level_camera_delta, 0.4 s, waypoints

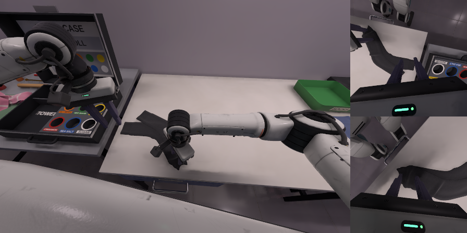R 11 520 179, 0 100 -1, -53 1 85, 44. L -231 350 246, 0 100 0, -96 0 -27, 36. Base. Head 12 52. Camera 1362, 0 79 62, 100 0 0

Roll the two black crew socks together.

R500504500500500500500 B500500500 E500500
